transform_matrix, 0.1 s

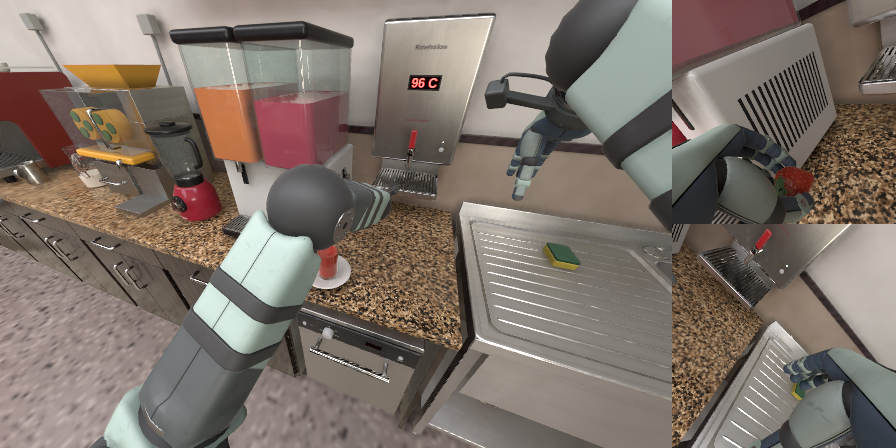R 557 -31 396, 0 0 -100, 100 0 0, 81, tips 13 -10 103, 18 89 104, 3 90 105, -11 90 102. L 683 293 166, 51 -3 -86, -35 -92 -17, 26, tips 13 -20 104, 18 -58 105, 3 -60 105, -10 -53 102. Camera 131 46 544, 70 42 -58, 51 -86 0
right matrix: 0.000 1.000 -0.002 0.557 1.000 0.000 -0.002 -0.031 -0.002 -0.002 -1.000 0.396; gripper: 0.081; thumb: 0.013 -0.010 0.103; index: 0.018 0.089 0.104; middle: 0.003 0.090 0.105; ring: -0.011 0.090 0.102
left matrix: 0.786 -0.346 0.512 0.683 -0.385 -0.922 -0.032 0.293 0.484 -0.172 -0.858 0.166; gripper: 0.026; thumb: 0.013 -0.020 0.104; index: 0.018 -0.058 0.105; middle: 0.003 -0.060 0.105; ring: -0.010 -0.053 0.102

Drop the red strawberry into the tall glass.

right matrix: 0.001 1.000 -0.001 0.557 1.000 -0.001 -0.001 -0.031 -0.001 -0.001 -1.000 0.396
left matrix: 0.810 -0.410 0.419 0.635 -0.427 -0.903 -0.057 0.301 0.402 -0.133 -0.906 0.194; gripper: 0.012; thumb: 0.014 -0.025 0.103; index: 0.018 -0.055 0.104; middle: 0.003 -0.059 0.105
